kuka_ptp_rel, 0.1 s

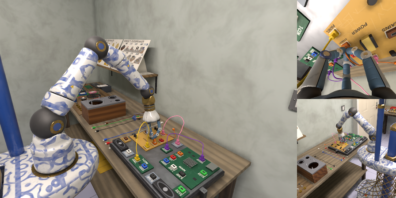R joints -21 37 -21 104 -1 40 -15, 531 -17 95, 4 -22 -98, 94 33 -4, 0, tips 0 -10 147, 7 3 146, -5 3 145. Torso joints 564. Base. Camera 17 -637 588, 57 75 -33, 80 -60 2

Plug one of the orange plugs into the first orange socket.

PTP_REL {A1 3.81, A2 -0.26, A3 2.26, A4 -0.53, A5 2.74, A6 0.72, A7 -3.44}
